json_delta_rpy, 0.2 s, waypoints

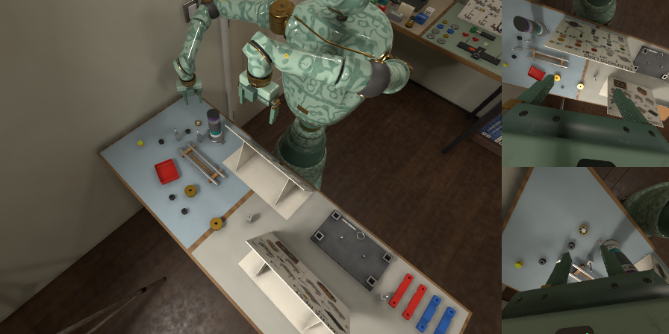R 411 -440 960, -1 1 -100, -80 61 1, 55. L 475 -3 1293, 0 0 -100, 0 100 0, 110. Base. Camera 924 343 1941, -38 -30 -87, -66 75 2

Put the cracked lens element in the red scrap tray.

{"right": {"position": {"x": 0.0, "y": -6.9, "z": -41.9}, "rotation": {"roll": 0.0, "pitch": 0.1, "yaw": 1.8}}, "left": {"position": {"x": 0.4, "y": 0.2, "z": 0.1}}, "base": {"forward": -0.2, "left": 0.1, "turn_left": 0.0}}
